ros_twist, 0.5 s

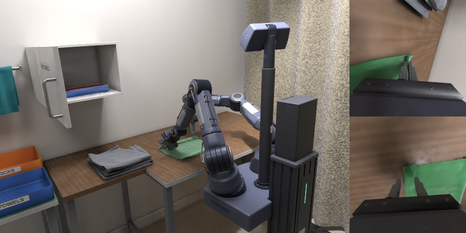R 625 -113 58, -5 0 -100, -100 1 5, 37. L 610 120 23, 76 -1 -65, 65 -1 76, 3. Base. Camera -684 951 665, 78 -56 -28, -59 -80 -6

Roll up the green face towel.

right_twist: {linear: {x: -0.001, y: -0.001, z: -0.048}, angular: {x: 0.00, y: 0.00, z: -0.04}}
right_gripper: {position: 0.037}
left_twist: {linear: {x: 0.000, y: 0.000, z: 0.000}, angular: {x: 0.00, y: 0.00, z: 0.00}}
left_gripper: {position: 0.000}
cmd_vel: {linear: {x: 0.000, y: 0.000}, angular: {z: 0.000}}
